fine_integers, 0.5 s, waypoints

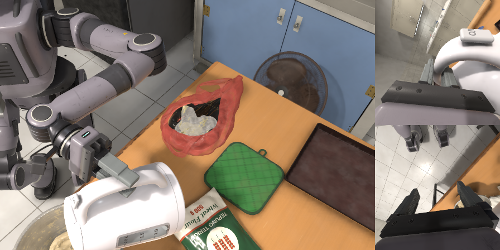R 336 66 291, 0 0 -100, 0 100 0, 94. L 587 411 334, 64 75 -14, 12 -28 -95, 23. Camera 885 479 915, -58 8 -81, 11 99 1
33582,6635,29128,9,-31406,10,9400,58658,41141,33354,-17260,3791,-7228,2295

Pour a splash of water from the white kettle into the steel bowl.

33497,6591,29198,10,-31417,-1,9400,58088,41024,33604,-16870,3989,-7016,1350
